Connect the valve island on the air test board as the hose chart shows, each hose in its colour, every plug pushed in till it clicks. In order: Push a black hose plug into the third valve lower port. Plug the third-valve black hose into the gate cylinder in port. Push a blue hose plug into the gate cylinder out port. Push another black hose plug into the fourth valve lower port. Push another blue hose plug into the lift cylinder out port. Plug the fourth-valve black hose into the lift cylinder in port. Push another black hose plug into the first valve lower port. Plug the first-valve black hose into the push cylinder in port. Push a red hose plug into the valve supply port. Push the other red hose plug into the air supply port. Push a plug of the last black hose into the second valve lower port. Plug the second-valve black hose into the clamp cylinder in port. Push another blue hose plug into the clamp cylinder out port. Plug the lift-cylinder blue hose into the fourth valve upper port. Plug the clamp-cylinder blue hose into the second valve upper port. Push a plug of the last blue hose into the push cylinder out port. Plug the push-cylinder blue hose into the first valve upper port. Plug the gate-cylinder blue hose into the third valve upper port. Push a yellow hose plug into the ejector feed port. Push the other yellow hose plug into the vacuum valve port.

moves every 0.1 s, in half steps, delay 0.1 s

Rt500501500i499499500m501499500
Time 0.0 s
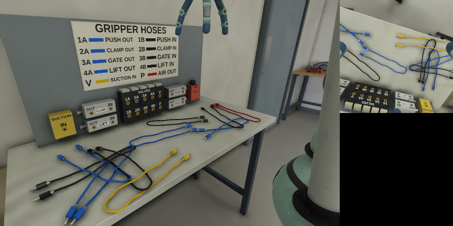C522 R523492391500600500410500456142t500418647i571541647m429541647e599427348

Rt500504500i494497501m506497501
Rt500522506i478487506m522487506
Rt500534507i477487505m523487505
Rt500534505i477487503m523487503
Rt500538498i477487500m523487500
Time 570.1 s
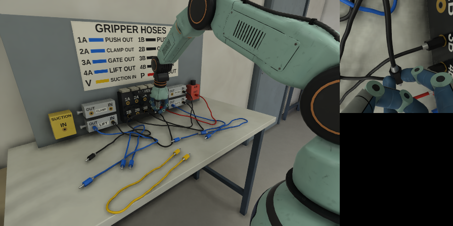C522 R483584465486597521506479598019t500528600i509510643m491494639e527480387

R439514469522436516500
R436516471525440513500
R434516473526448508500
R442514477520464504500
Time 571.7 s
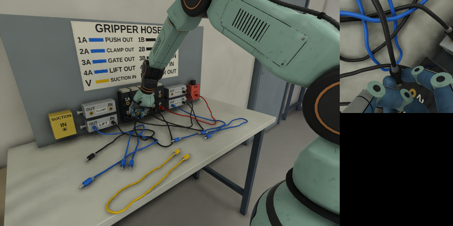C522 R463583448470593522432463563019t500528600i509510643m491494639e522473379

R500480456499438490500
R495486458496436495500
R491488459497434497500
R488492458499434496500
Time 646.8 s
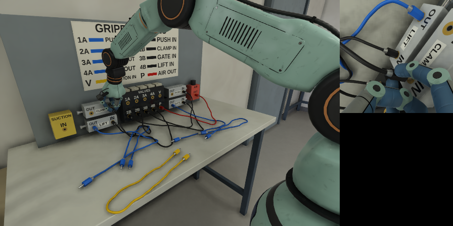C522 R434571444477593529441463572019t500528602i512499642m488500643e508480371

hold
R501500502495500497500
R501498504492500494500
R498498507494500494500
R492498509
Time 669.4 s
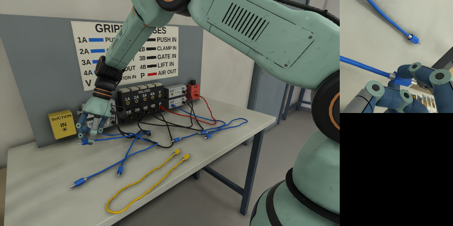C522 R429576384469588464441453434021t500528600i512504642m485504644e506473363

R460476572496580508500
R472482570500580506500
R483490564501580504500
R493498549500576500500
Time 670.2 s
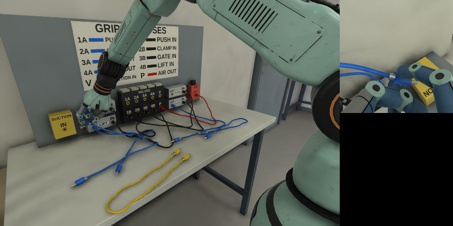C522 R421572408451586512417449523021t500528600i512504642m485504644e509466360

R499506521501540497500
R495506531501540497500
R490508541501540497500
R488510546499538498500
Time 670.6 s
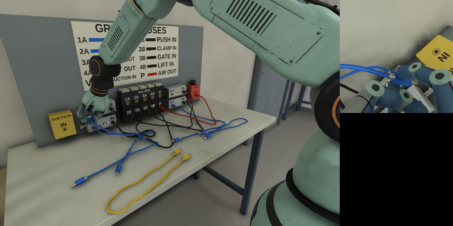C522 R421573415458587527427451547021t500528600i512503642m485504644e507468359

R486508542499532498500
R490504528
R497500509502506499500
hold
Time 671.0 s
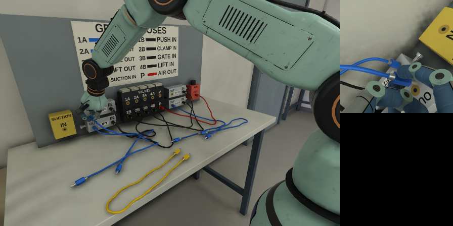C522 R418574422465588533436452560021t500528600i512503642m485504644e503475361

hold
hold
hold
hold
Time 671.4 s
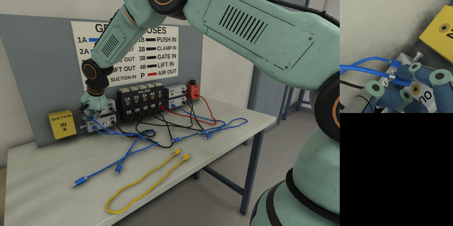C522 R419574422465587534436451560021t500528600i511503642m485504644e503475360

hold
hold
hold
hold
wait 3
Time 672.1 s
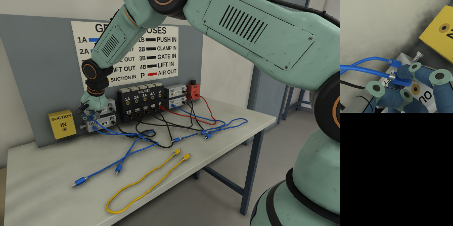C522 R419574422465587534436451560021t500528600i511503642m485504644e503475360

hold
hold
hold
hold
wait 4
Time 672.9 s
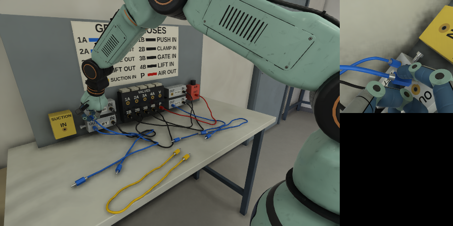C522 R419574422465587534436451560021t500528600i511503642m485505644e503475360

hold
hold
hold
hold
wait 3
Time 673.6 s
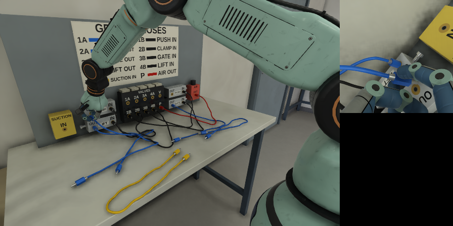C522 R419574422465587534436451560021t500528600i511503642m485505644e503475360

hold
hold
hold
hold
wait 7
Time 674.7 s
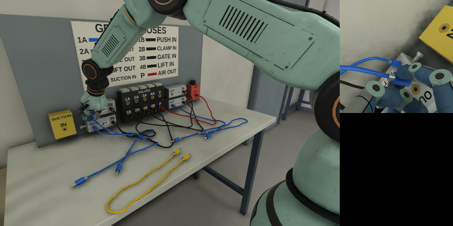C522 R419574422465587534436451560021t500528600i511503642m485505644e503475360

hold
hold
R503500510
R506500519
R504502524
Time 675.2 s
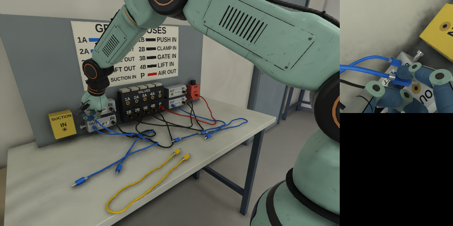C522 R419574424465587534436452560021t500528600i511503642m485505644e503475361

R501502523
R500502513
R501500504
hold
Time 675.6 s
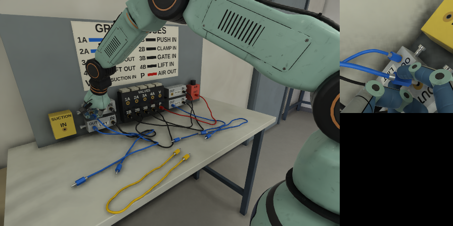C522 R419575427465587533436452560021t500528600i511503642m485505644e503477363

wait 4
R497500505
R497502509498498501500
R499504509
R498504507
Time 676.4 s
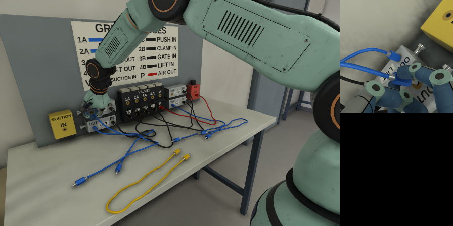C522 R419575428465588533436452560021t500528600i511503642m485504644e503478364

R497502505
R499502504
R499502504
R499502504
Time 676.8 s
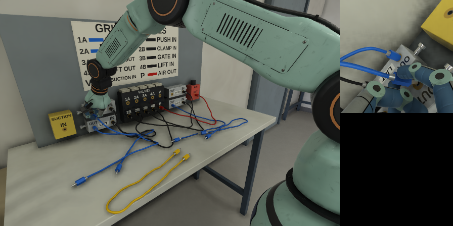C522 R419575429465588533436452560021t500528600i511503642m485505644e503479364

R499502504
R497502505
R497502505
R500500500
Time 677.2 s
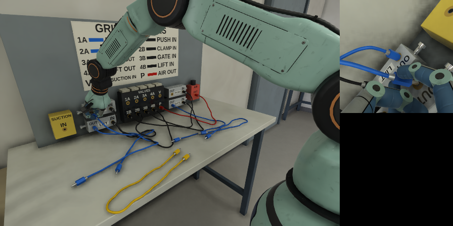C522 R419576430464588533436452560021t500528600i511503642m485505644e503480365

hold
hold
hold
hold
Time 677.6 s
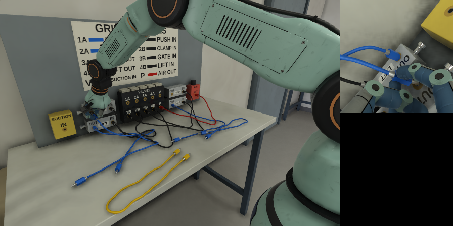C522 R419576430465588533436452560019t500528600i511503642m488505643e503480365

hold
R498498501500504500500
R496496501500508500500
R496494499500510500500
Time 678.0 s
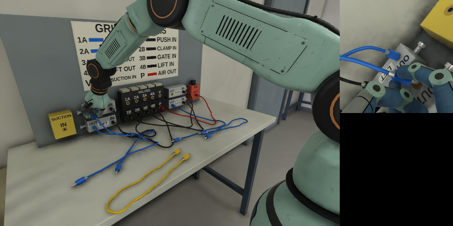C522 R418576430465588533437452561019t500528600i511503642m488504643e502480365

R495492497500512500500
R494490496501514502500
R494490496503516501500
R494490496502512499500
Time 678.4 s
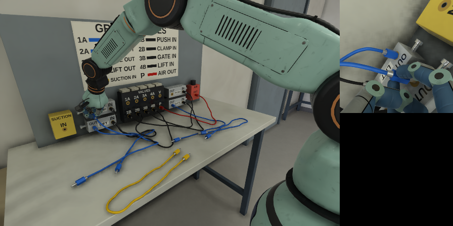C522 R417574430468587536443452567019t500528600i511502642m487502642e501480363

R495490497500508500500
hold
R497496499
Rt500500499
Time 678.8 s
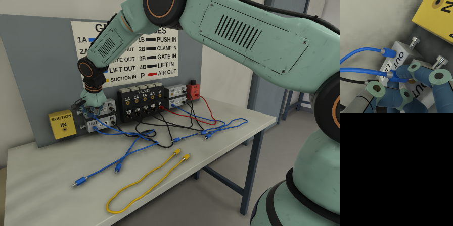C522 R417573429470588538447452569019t500528600i511502642m487502643e501480362

hold
hold
hold
Rt500500501
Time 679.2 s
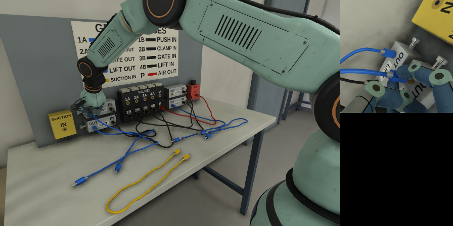C522 R417573429470588538447452569019t500528599i511503642m487502643e501480362

hold
hold
hold
hold
